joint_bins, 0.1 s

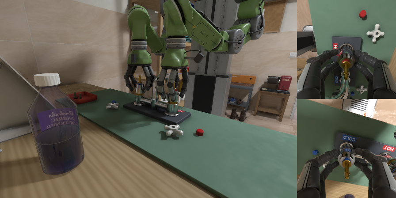R joints -17 -10 62 59 122 146 34, 488 -76 95, 0 0 -100, -26 97 0, 41, tips 18 -28 146, 18 28 147, -18 28 147, -18 -29 147. L joints -16 -12 67 55 124 142 -40, 491 85 95, 0 0 -100, 100 0 0, 40, tips 18 28 147, 18 -28 147, -18 -28 147, -18 28 147. Torso joints 821. Base. Camera 911 328 228, -73 -62 -30, -65 76 0

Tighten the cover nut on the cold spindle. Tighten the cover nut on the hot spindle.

129 126 135 119 132 124 85 82 128 128 128 128 128 128 128 128 128 128 128 128 128 131 120 136 122 135 168 81 128 128 128 128 128 128 128 128 128 128 128 128 128 128 128 128
